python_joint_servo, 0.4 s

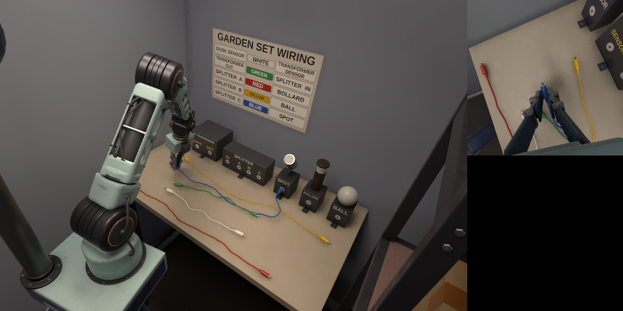R joints 6 37 20 106 3 31 -64, 529 151 72, 9 25 -96, 94 -33 0, 12. Torso joints 344. Base. Camera -257 -420 857, 74 29 -60, 40 -91 6
arm.servo_j([0.104, 0.641, 0.348, 1.854, 0.054, 0.542, -1.111])
arm.gripper.move(0.012)
torso.move(0.344)
base.move(0.000, 0.000, 0.000)

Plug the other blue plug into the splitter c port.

arm.servo_j([0.144, 0.576, 0.245, 1.916, 0.142, 0.491, -0.993])
arm.gripper.move(0.000)
